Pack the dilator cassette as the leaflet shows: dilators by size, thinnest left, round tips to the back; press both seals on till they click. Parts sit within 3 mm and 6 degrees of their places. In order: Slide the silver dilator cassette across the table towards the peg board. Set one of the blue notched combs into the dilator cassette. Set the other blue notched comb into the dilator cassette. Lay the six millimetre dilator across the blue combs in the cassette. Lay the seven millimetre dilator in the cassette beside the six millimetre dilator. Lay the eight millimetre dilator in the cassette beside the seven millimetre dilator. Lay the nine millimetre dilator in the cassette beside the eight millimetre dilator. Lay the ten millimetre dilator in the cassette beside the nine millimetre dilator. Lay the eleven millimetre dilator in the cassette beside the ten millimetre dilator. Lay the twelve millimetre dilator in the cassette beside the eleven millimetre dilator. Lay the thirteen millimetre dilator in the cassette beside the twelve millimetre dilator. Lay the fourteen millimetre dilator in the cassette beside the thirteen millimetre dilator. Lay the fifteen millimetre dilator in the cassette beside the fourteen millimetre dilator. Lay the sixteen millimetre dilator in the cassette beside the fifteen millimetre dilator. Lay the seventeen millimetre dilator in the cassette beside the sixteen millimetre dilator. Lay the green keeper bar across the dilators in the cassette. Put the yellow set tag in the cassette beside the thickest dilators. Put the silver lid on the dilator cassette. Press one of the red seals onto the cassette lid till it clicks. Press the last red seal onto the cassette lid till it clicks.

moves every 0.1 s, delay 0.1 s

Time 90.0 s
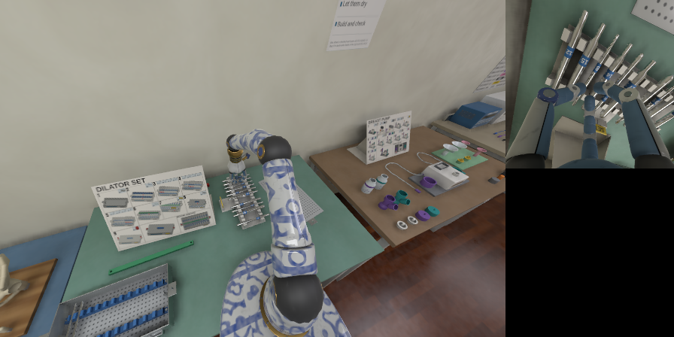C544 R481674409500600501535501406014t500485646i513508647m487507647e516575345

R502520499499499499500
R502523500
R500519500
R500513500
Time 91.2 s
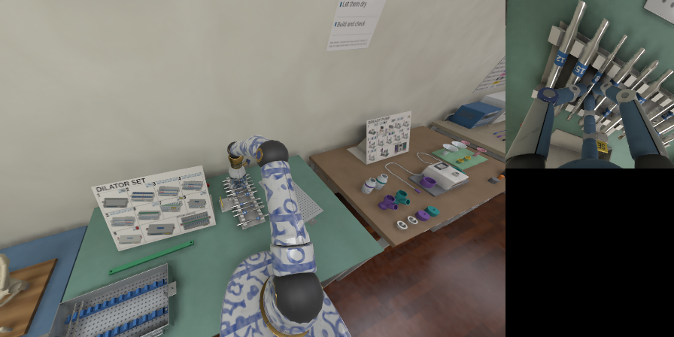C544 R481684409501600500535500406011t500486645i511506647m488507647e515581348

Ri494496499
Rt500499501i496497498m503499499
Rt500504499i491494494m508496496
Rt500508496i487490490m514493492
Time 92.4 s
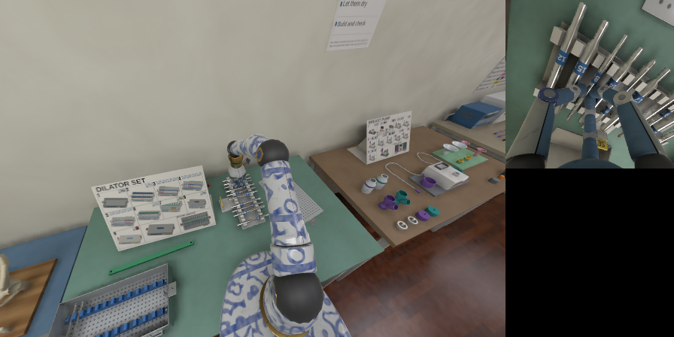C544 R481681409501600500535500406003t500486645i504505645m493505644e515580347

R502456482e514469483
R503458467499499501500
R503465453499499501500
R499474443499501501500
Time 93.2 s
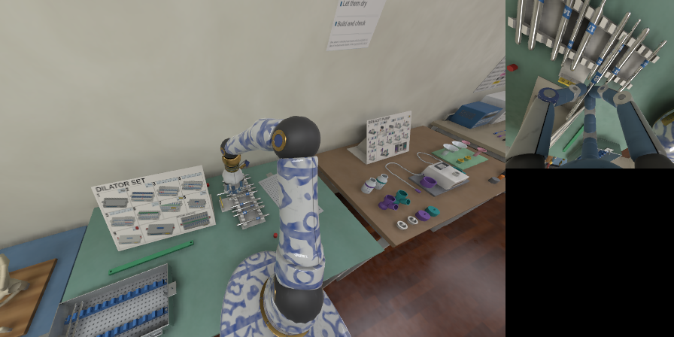C544 R479656373498600500532501405003t500486646i504504645m493504644e522550323

R474492441498510502500
R470494443497512501500
R466496444497514501500
R461498447497515501500
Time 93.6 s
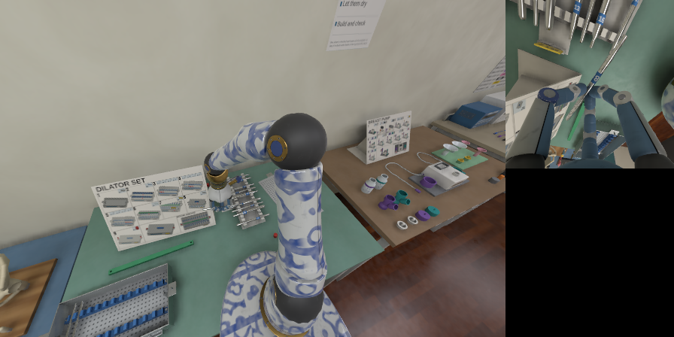C544 R467653349496600499516500401003t500486646i504504645m493504644e518541309

R459499449498515501500
R456501452498516501500
R454502454497518502500
R453503456497518502500
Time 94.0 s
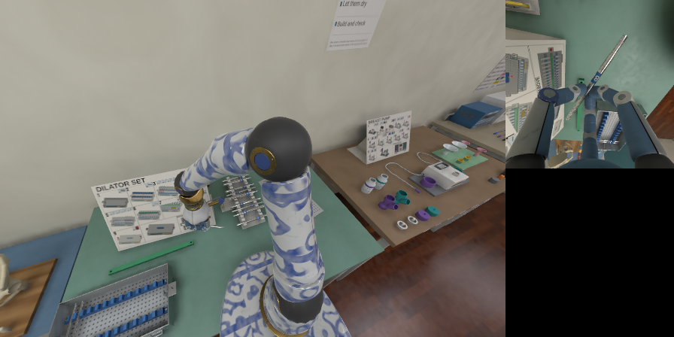C544 R449653328494600499492498400003t500486646i504504645m493504644e510539302

R452503457497518501500
R451504458497519501500
R451505460497519502500
R450506460498519502500e463512490
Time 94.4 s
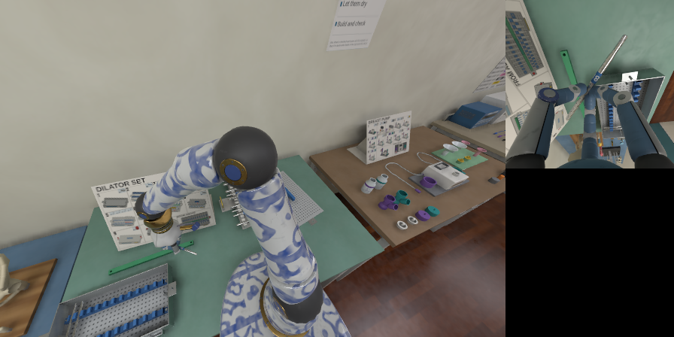C544 R428655310492600497465495406003t500486646i504504645m493504644e498542301

R450506460498519501500e462514487
R450506460497519501500
R450505461497519502500
R449505461497519502500
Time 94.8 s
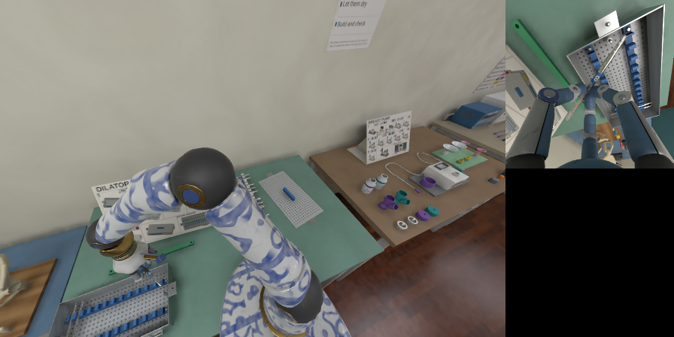C544 R407658293490599497441491420003t500486646i504504645m493504644e482549296

R449506461497519502500
R449507461497519501500
R449507462497519501500
R449509462497519502500
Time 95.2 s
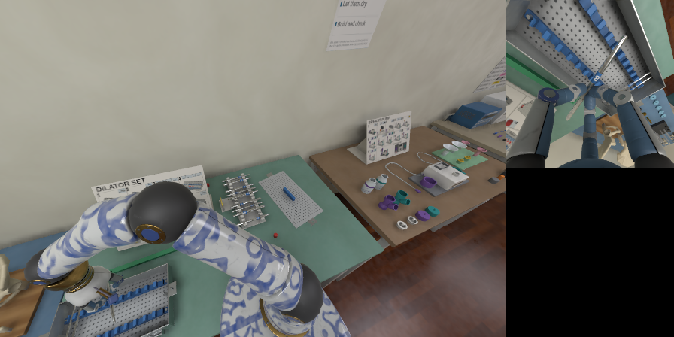C544 R385660276488599496421488439003t500486646i504504645m493504644e466559288

R452512464497518502500
R461517471498515502500
R472520480499511502500
R483519489499507502500
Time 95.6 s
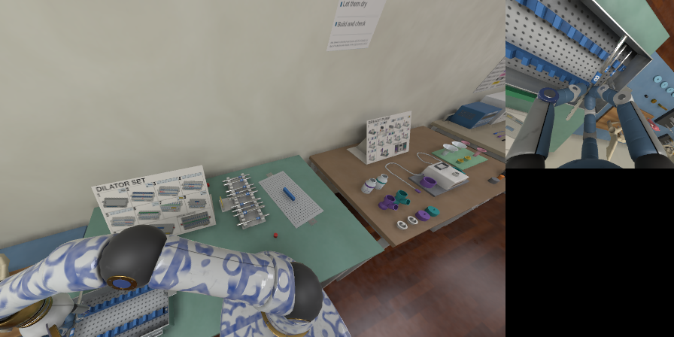C544 R367666262486599496409486460003t500486646i504504645m493504644e452576277

R492515497
R497510500
R499506501
hold
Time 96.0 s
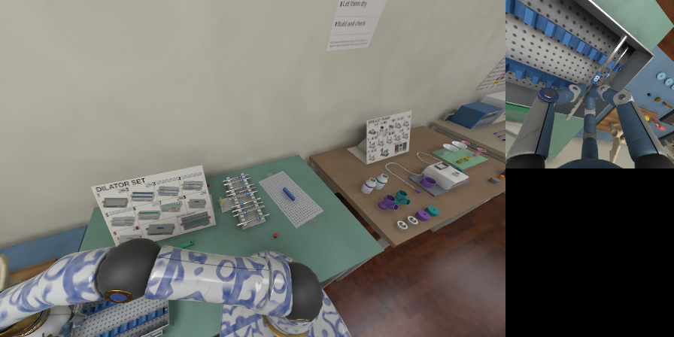C544 R363672260485599496408484464003t500486646i504504645m493504644e448583274

R500501501
hold
hold
hold
R501508500
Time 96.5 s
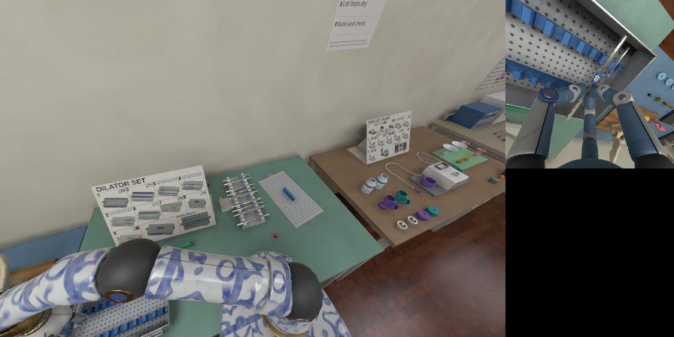C544 R363673260484599496408484464003t500486646i504504645m493504644e448583274

R501516500
R501520500
R501518500
R501514500
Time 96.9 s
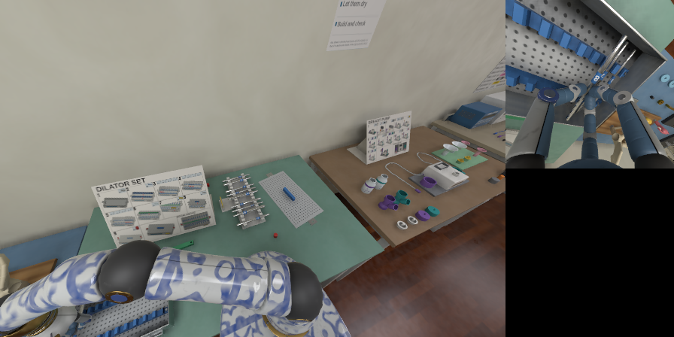C544 R363679260484599496408484464003t500486646i504504645m493504644e447586274

R500508500
R500504500
Ri488491492
Rt500507497i493494495m506496497
